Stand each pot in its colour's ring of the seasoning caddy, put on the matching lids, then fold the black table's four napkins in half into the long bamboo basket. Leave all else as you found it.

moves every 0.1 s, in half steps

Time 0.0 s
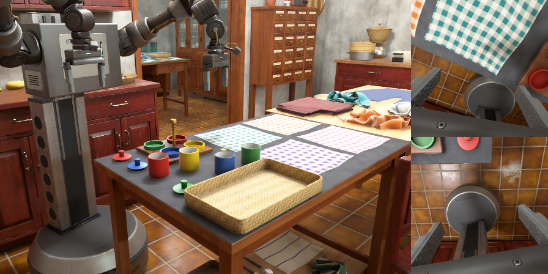C517 R401545544500600500440500420110e364458497 L511554593500600500440500420110e490470650

hold
B504500500
B515500500
B530500500
B545500500
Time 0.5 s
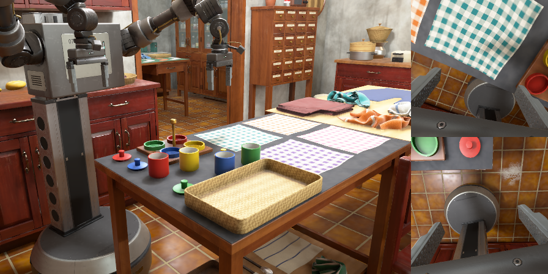C517 R407544540501600499440500420110e368458494 L516553588501600500440500420110e494470646

B554500500
B560500500
B561500500
B558500500
B550500500
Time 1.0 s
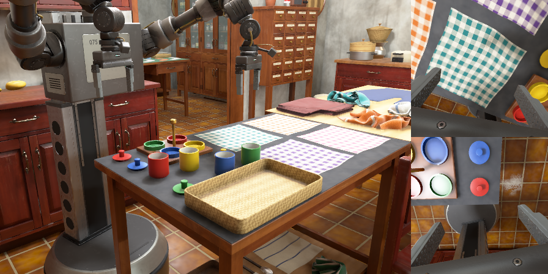C517 R432545521500600500440500420110e392458476 L541554569500600500440500420110e518470628

B539500500
B524500500
hold
hold
hold
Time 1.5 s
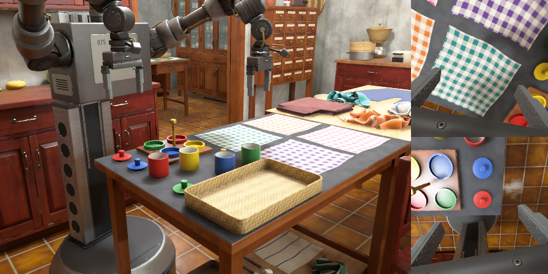C517 R438545517500600500440500420110e401458469 L548553565500600500440500420110e527470621

hold
hold
hold
hold
hold
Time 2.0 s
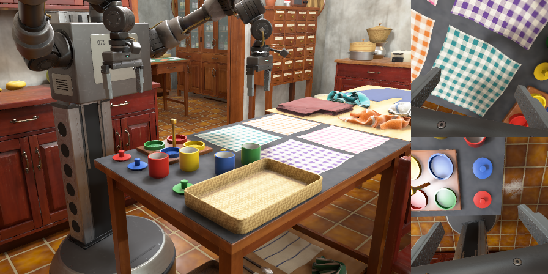C517 R439545516500600500440500420110e401458469 L548554564500600500440500420110e527470622

R502502496500502500472
R511508487500504500500
R525516477500506500500
R534522465500510500500
R543530454500512500500
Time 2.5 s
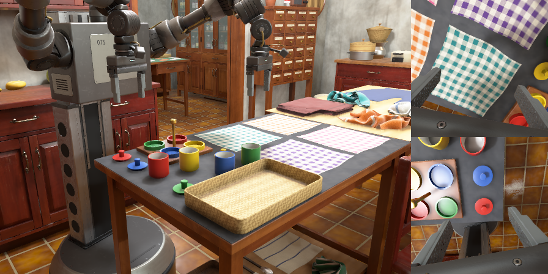C517 R444548511500600500436500423082e403461468 L548554565500600500440500420110e527470622

R550536445500516500500e515520494
R557538442500516500500e518512500
R559538438498518500500e522518500
R559542442498520498500e527532495
R554550446498520498500
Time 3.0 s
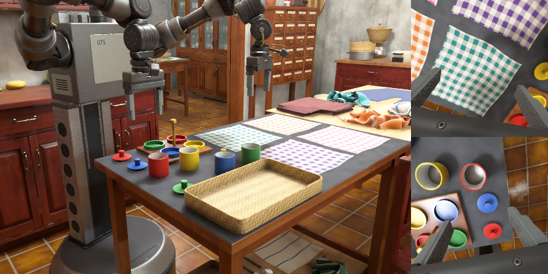C517 R458559497500600500425500434082e408467466 L548554565500600500440500420110e527470622

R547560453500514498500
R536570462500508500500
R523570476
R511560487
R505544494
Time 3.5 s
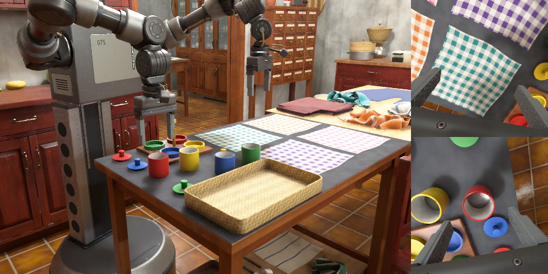C517 R465573490499600500421499438082e415479464 L548554564500600500440500420110e527470622

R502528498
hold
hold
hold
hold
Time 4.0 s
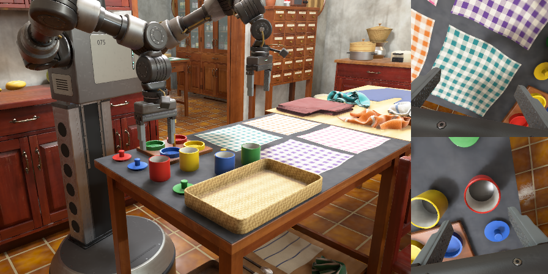C517 R465577490500600500421500438082e416482464 L548554565500600500440500420110e527470622

R500500500
hold
R500500498
R501500494500504500500
R504502484500508500500
R507506471500516500500
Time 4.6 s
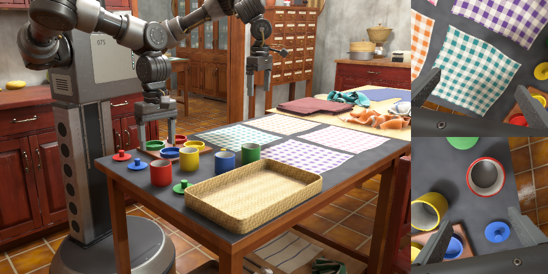C517 R465577489500600500420500440082e416482463 L548554565500600500440500420110e527470622

R509508459500522500500
R510512449498528498500
R512518449498528498500
R511530459498522500500
R507540473500512500500
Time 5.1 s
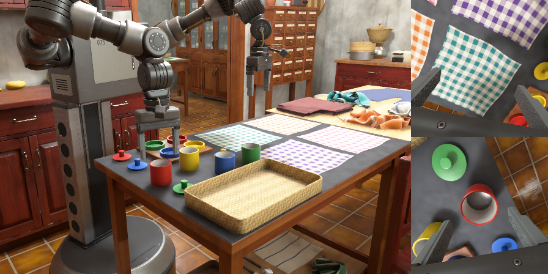C517 R468581477500600500409500458082e415486461 L548553564500600500440500420110e527470622

R503548488
R500544496
R500532500
R500518500
R500508500
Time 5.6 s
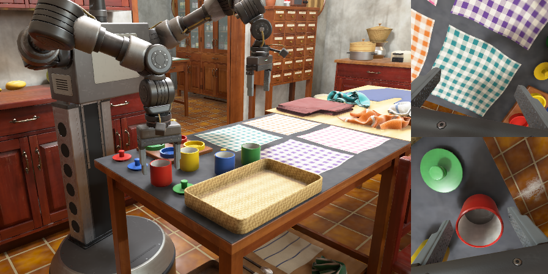C517 R469590475500600500408500460082e416493460 L548554564500600500440500420110e527470622

hold
R500500500500502500500
hold
hold
R500498502500500500460
R500498502500500500460
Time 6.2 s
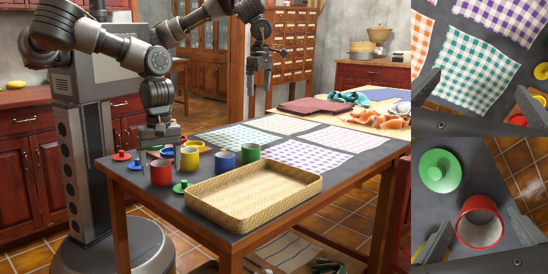C517 R469591475500600500408500461082e416493460 L548554565500600500440500420110e527470622

R500500500500500500460
R500500500500500500460
R500500500500500500460
R500500500500500500490
R500500500500500500490
R500500500500500500490
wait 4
R500492500
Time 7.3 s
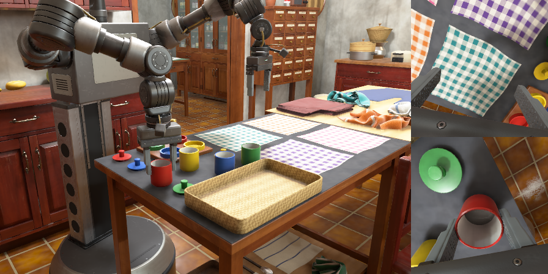C517 R469591476500600500408500461059e416493460 L548554565500600500440500420110e527470622

R500480500
R500460500
R498444502e491458507
R499426506
R500416514
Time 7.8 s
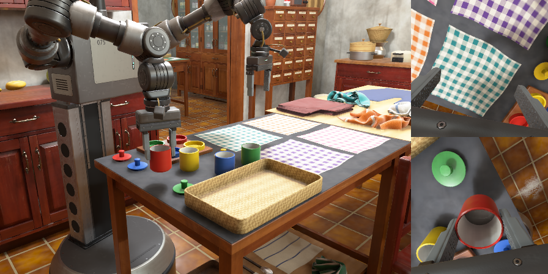C517 R469580476500600500408500461059e414485461 L548554564500600500440500420110e527470622

R502418534
R504428557
R504442575
R505454583
R506462589
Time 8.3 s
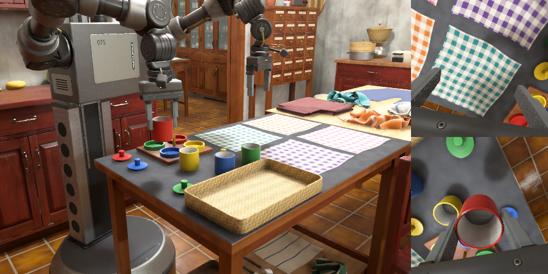C517 R469562492500600499408500461059e415474467 L548554565500600500440500420110e527470622

R506466589
R506470591
R506474593
R508482595e537478546
R508488595
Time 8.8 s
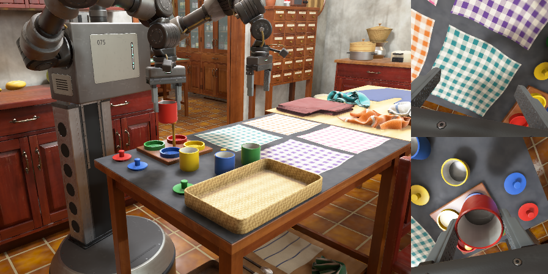C517 R471556515500600499408500461059e424469477 L548554565500600500440500420110e527470622

R508494595
R508498595
R508500595
R508500595
R508498595
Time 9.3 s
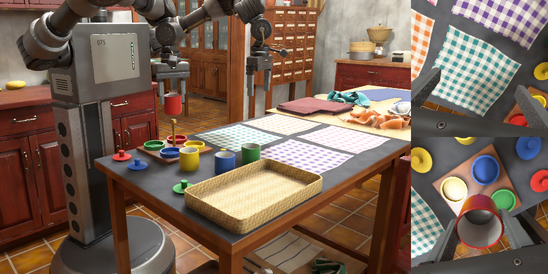C517 R472556537500600499408500461059e436467492 L548554564500600500440500420110e527470622

R508502595
R507520583
R505542567
R502566538
R500582516
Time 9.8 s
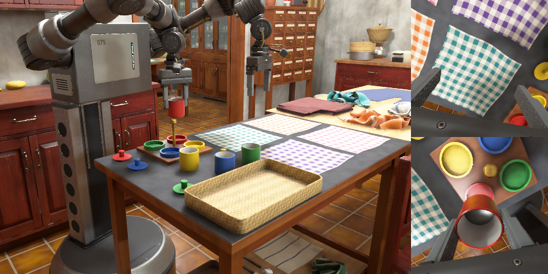C517 R474566556500600499408500461059e446472505 L548554565500600500440500420110e527470622

R500582502
R500566498
R498546500
R498530500
hold
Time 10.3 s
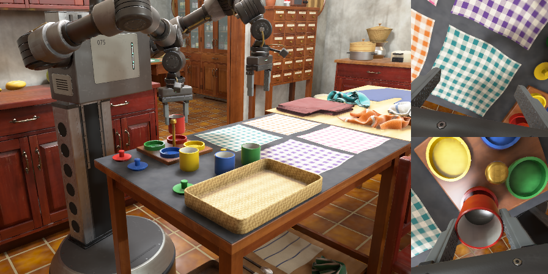C517 R474579556500600500408500461059e451483506 L548554565500600500440500420110e527470622

R500504500
hold
hold
R500504500500498500500
R498512500
R498518500
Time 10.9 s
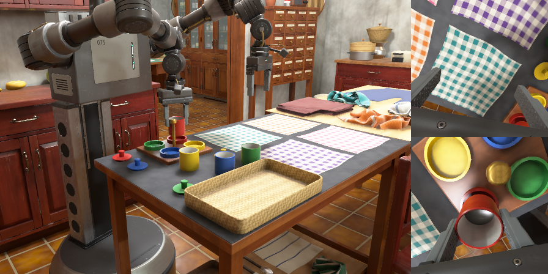C517 R474581556500600500408500460059e451485506 L548554565500600500440500420110e527470622

R500520500
R500520500
R498522500
R500520500e504508502
R500516500
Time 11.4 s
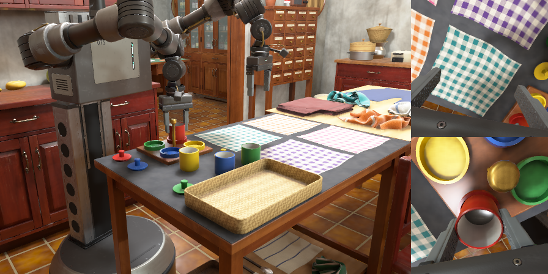C517 R474586556500600500408500460059e453488506 L548554565500600500440500420110e527470622

R500508502
hold
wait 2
R500500500500500500517
hold
hold
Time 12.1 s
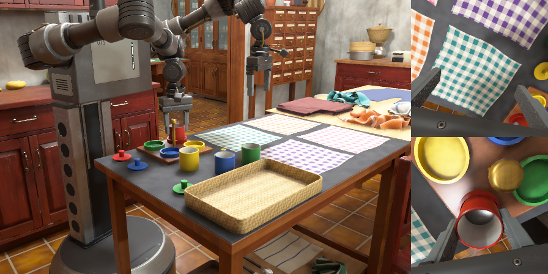C517 R474587556500600500408500460066e453489506 L548554565500600500440500420110e527470622

hold
hold
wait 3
R500490500
R500480500
R500460498
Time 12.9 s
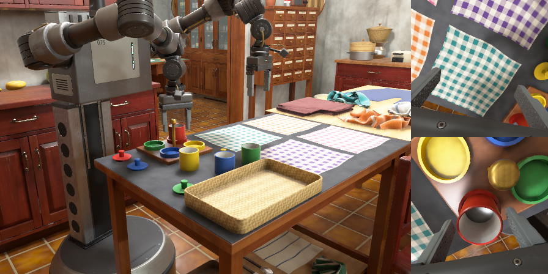C517 R474584556500600500408500460076e453488506 L548554565500600500440500420110e527470622

R498442500
R498422500500502500500
R500414496
R507422473
R514440447
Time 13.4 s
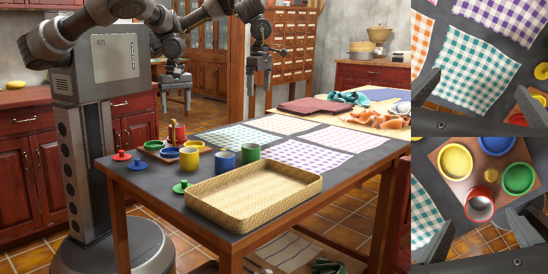C517 R474566553500600500408500461076e447475504 L548554565500600500440500420110e527470622

R521466422
R524484408
R525496404
R525498404
R522504406
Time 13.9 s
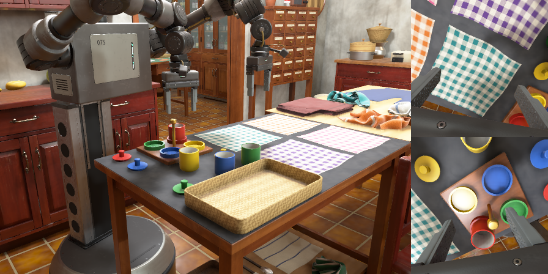C517 R481562531500600500408500461076e439472492 L548554565500600500440500420110e527470622

R522510406500500500500
R520518406
R518524405
R516530407
R515536415
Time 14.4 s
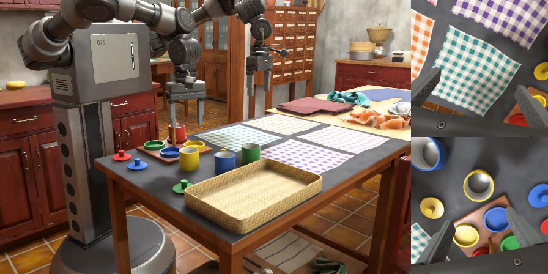C517 R486568507500600500408500461076e434477482 L548554565500600500440500420110e527470622

R510544441
R505552468
R503544490
R500530498
R500514500
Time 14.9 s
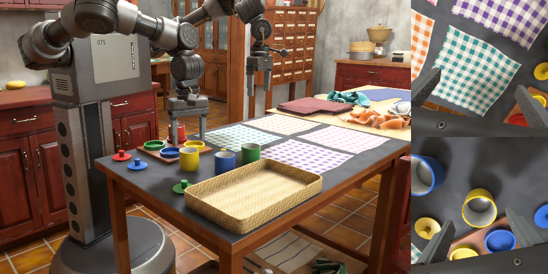C517 R487578501500600500408500461076e435484479 L548554565500600500440500420110e527470622

hold
hold
hold
R500504502
R500514502
R500528502
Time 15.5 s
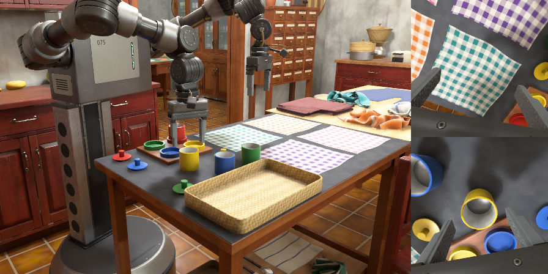C517 R487580501500600500408500461076e435485479 L548554565500600500440500420110e527470622

R500538500
R500544500
R500544500
R500534500
R498520500
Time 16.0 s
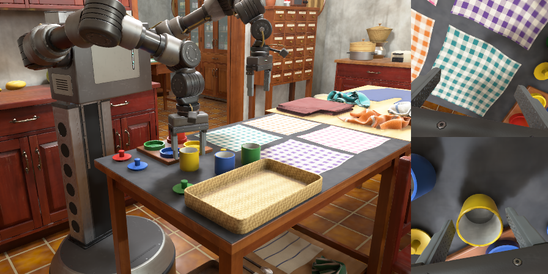C517 R487590501500600500408500461076e437492478 L548554565500600500440500420110e527470622

R500510500
hold
R500500500
hold
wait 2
R498500500500500500460
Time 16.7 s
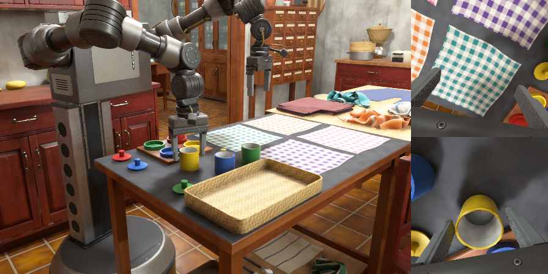C517 R487591501500600500408500461076e437493478 L548554565500600500440500420110e527470622

R500500500500500500460
R500500500500500500460
R500500500500500500460
R498500500500500500490
R498500500500500500490
R500500500500500500490
R500500500
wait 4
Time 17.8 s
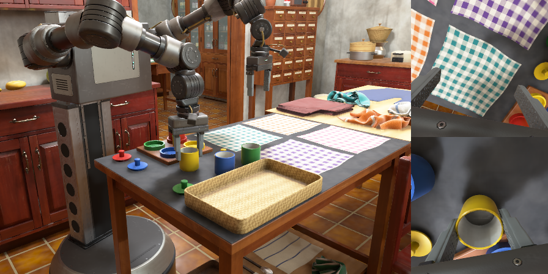C517 R487591501500600500408500461058e437493478 L548554565500600500440500420110e527470622

R500492500e500488504
R500484500
R500466502
R500450502
R501432510
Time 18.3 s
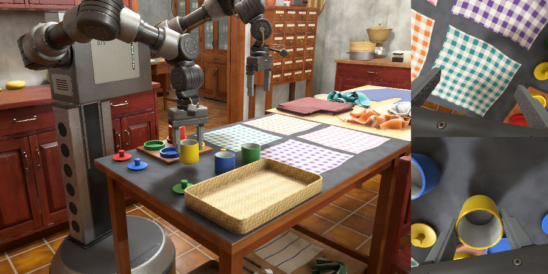C517 R487583501500600500408500461058e436488479 L548554565500600500440500420110e527470622

R502428520500498500500
R503442543500488500500
R505462563500478500500
R507480579500472500500
R509490587500472500500
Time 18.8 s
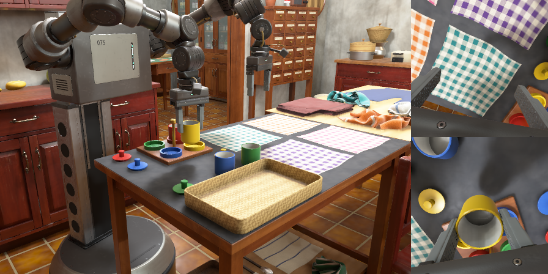C517 R488572515500600500415500447058e438479485 L548554565500600500440500420110e527470622

R508494589500474500500
R506494589500474500500
R505498583500472500500
R506506573502474500500
R505522551502484500500
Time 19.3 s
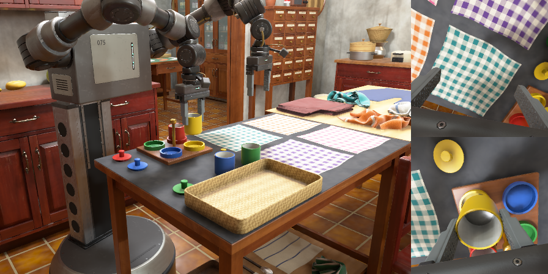C517 R490572536500600500429500430058e445478498 L548554565500600500440500420110e527470622

R503538528
R501538510
R500526502
hold
hold
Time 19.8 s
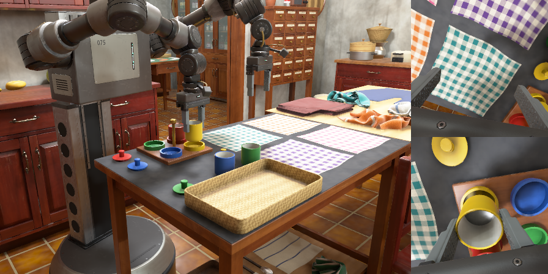C517 R490579538500600501429501429058e448483500 L548554565500600500440500420110e527470622

hold
hold
R500506500
R500512498498500500500
R500518498
R500520500
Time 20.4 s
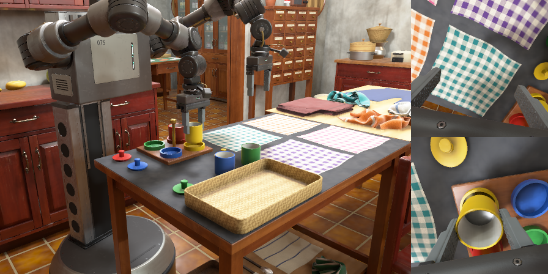C517 R490581538500600500430500429058e449484500 L548554565500600500440500420110e527470622

R500522500
R500522500
R500518500
R500516500
hold
